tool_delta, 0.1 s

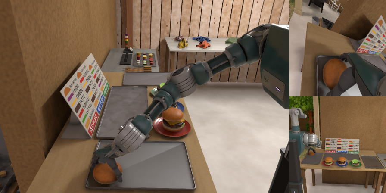R -129 619 639, -1 100 1, -79 -1 61, 96, tips 15 -19 119, 21 113 120, 4 113 121, -12 113 118, -27 109 99. Base. Camera 639, 1 43 90, 100 -2 0

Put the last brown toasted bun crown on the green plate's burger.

R499500502500500500500t500500500i500500500m500500500r500500500l499502498 B500500500
